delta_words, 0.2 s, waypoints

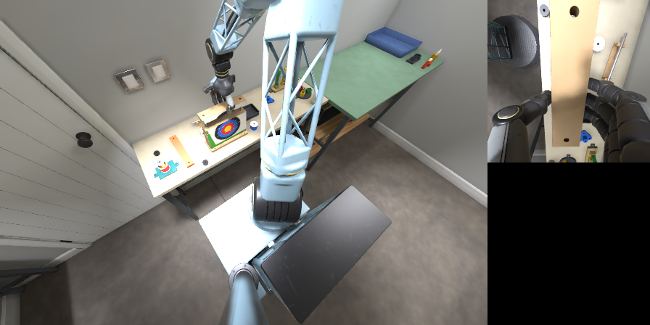R -99 599 686, -3 100 3, -56 -4 82, 54, tips 0 -39 175, 30 38 178, 0 38 178, -30 38 178. Base. Camera 864, 0 87 49, 100 0 0

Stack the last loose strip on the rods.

R down 21 tipaway 0 close 15t500527492i500484496m500484497r500484496 B499500500
